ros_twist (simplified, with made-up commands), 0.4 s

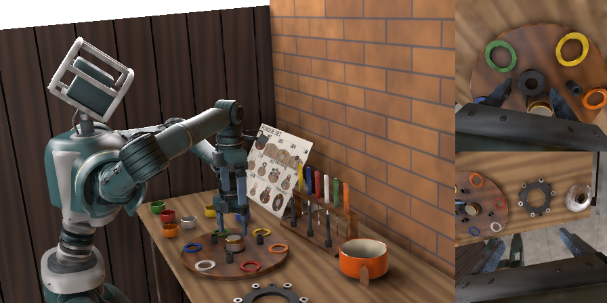R 338 -338 318, -1 0 -100, 0 -100 0, 110. L 444 8 57, 0 0 -100, 65 -76 0, 77. Base. Camera -104 -1618 803, 31 91 -27, 94 -34 -8

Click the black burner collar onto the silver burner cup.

right_twist: {linear: {x: 0.000, y: 0.000, z: 0.000}, angular: {x: 0.00, y: 0.00, z: 0.00}}
right_gripper: {position: 0.110}
left_twist: {linear: {x: -0.001, y: 0.000, z: -0.046}, angular: {x: 0.00, y: 0.00, z: 0.00}}
left_gripper: {position: 0.037}
cmd_vel: {linear: {x: 0.000, y: 0.000}, angular: {z: 0.000}}
